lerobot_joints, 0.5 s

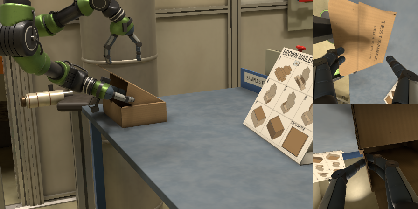R joints -51 -24 91 -72 -79 9, 402 -123 103, 91 13 -40, -10 99 8, 0, tips 0 -7 144, 12 7 146, -12 9 145. L joints -40 -1 115 -24 -81 -145, 424 -14 230, 0 0 -100, 100 -4 0, 98, tips 0 58 146, 12 -57 147, -12 -57 147. Torso joints 784. Base. Camera -191 -1828 536, 37 90 -25, 92 -39 -4
{"right_j1.pos": -51.4, "right_j2.pos": -24.4, "right_j3.pos": 91.1, "right_j4.pos": -71.5, "right_j5.pos": -78.9, "right_j6.pos": 8.9, "right_grip.pos": 0, "right_thumb_x.pos": 0.0, "right_thumb_y.pos": -7.1, "right_thumb_z.pos": 143.7, "right_index_x.pos": 11.5, "right_index_y.pos": 7.1, "right_index_z.pos": 145.6, "right_middle_x.pos": -11.5, "right_middle_y.pos": 8.7, "right_middle_z.pos": 145.2, "left_j1.pos": -40.4, "left_j2.pos": -1.5, "left_j3.pos": 115.3, "left_j4.pos": -23.7, "left_j5.pos": -81.1, "left_j6.pos": -144.9, "left_grip.pos": 78, "left_thumb_x.pos": 0.0, "left_thumb_y.pos": 58.4, "left_thumb_z.pos": 145.7, "left_index_x.pos": 11.5, "left_index_y.pos": -57.3, "left_index_z.pos": 146.9, "left_middle_x.pos": -11.5, "left_middle_y.pos": -56.7, "left_middle_z.pos": 146.6, "t1.pos": 783.8, "forward.pos": 0.0, "left.pos": 0.0, "turn_left.pos": 0.0}

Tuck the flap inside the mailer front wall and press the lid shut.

{"right_j1.pos": -51.2, "right_j2.pos": -24.4, "right_j3.pos": 91.1, "right_j4.pos": -71.5, "right_j5.pos": -78.7, "right_j6.pos": 8.6, "right_grip.pos": 0, "right_thumb_x.pos": 0.0, "right_thumb_y.pos": 2.6, "right_thumb_z.pos": 139.5, "right_index_x.pos": 11.5, "right_index_y.pos": -5.7, "right_index_z.pos": 139.4, "right_middle_x.pos": -11.5, "right_middle_y.pos": 2.5, "right_middle_z.pos": 143.0, "left_j1.pos": -40.4, "left_j2.pos": -1.6, "left_j3.pos": 114.0, "left_j4.pos": -23.8, "left_j5.pos": -79.9, "left_j6.pos": -144.4, "left_grip.pos": 78, "left_thumb_x.pos": 0.0, "left_thumb_y.pos": 58.3, "left_thumb_z.pos": 145.7, "left_index_x.pos": 11.5, "left_index_y.pos": -57.8, "left_index_z.pos": 146.8, "left_middle_x.pos": -11.5, "left_middle_y.pos": -57.4, "left_middle_z.pos": 146.5, "t1.pos": 783.7, "forward.pos": 0.0, "left.pos": 0.1, "turn_left.pos": 0.0}
